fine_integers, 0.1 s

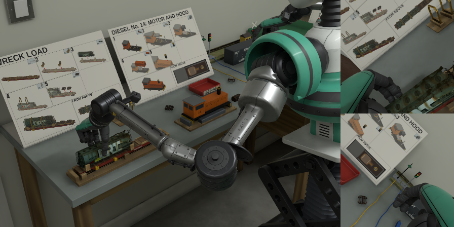R 488 -245 164, 13 3 -99, 95 27 13, 60, tips 15 9 124, 24 84 126, 6 85 125, -10 40 66, -21 39 60. L 398 560 69, -3 -1 -100, -100 -4 3, 31, tips 15 -23 124, 24 -69 126, 6 -69 125, -10 -43 56, -22 -42 51. Base. Camera -579 1026 786, 70 -52 -50, -61 -79 -2
48835,-24544,16440,18478,24301,1579,6047,1501,902,12440,2378,8415,12567,602,8484,12508,-976,4034,6594,-2145,3914,5953,39849,56021,6905,22475,-21547,-331,3099,1463,-2310,12432,2392,-6910,12565,576,-6908,12532,-1041,-4251,5581,-2221,-4158,5058,0,0,0

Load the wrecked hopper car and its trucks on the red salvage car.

48828,-24548,16441,18478,24300,1578,6020,1490,916,12442,2380,8398,12567,599,8467,12505,-980,4033,6602,-2086,3948,5866,39835,56012,6908,22474,-21540,-339,3040,1463,-2200,12433,2282,-6959,12560,521,-6956,12528,-1060,-4270,5569,-2186,-4157,5044,-1,0,0
